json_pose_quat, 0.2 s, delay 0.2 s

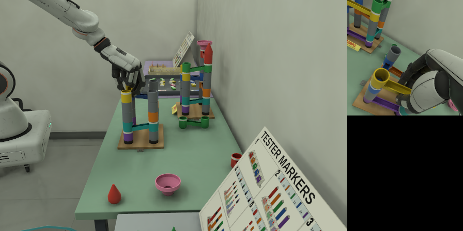R 493 118 204, 1 10 -99, 96 -29 -2, 17, tips 21 47 177, 33 84 178, 9 86 178, -14 61 80, -31 59 72. Base. Camera 359 -988 556, 26 89 -38, 96 -28 0
{"arm": {"position": [0.493, 0.118, 0.204], "rotation": [0.037, -0.803, -0.594, -0.035], "gripper": 0.017, "thumb": [0.021, 0.047, 0.177], "index": [0.033, 0.084, 0.178], "middle": [0.009, 0.086, 0.178], "ring": [-0.014, 0.061, 0.080], "little": [-0.031, 0.059, 0.072]}, "base": [0.000, 0.000, 0.000]}

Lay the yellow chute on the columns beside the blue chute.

{"arm": {"position": [0.493, 0.118, 0.203], "gripper": 0.021, "thumb": [0.021, 0.045, 0.178], "index": [0.034, 0.087, 0.178], "middle": [0.009, 0.089, 0.178], "ring": [-0.014, 0.061, 0.079], "little": [-0.030, 0.059, 0.072]}}
